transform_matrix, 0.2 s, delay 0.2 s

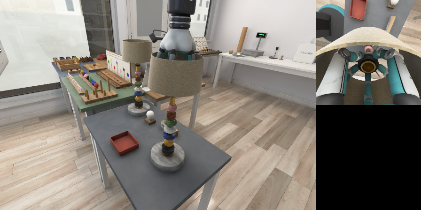R 569 61 372, 0 0 -100, 79 -62 0, 48, tips 0 -32 146, 30 -10 146, 19 26 146, -19 25 146, -31 -10 146. Base. Camera 241 -292 528, 53 71 -48, 81 -58 4
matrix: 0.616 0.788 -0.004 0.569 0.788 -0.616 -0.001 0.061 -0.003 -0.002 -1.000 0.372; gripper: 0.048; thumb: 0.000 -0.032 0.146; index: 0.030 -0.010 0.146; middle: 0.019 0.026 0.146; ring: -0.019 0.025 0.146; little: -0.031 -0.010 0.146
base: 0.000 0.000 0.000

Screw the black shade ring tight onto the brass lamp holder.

matrix: 0.999 0.047 0.000 0.568 0.047 -0.999 -0.002 0.061 -0.001 0.002 -1.000 0.371; gripper: 0.033; thumb: 0.000 -0.026 0.144; index: 0.022 -0.007 0.143; middle: 0.015 0.020 0.144; ring: -0.014 0.018 0.143; little: -0.023 -0.009 0.143
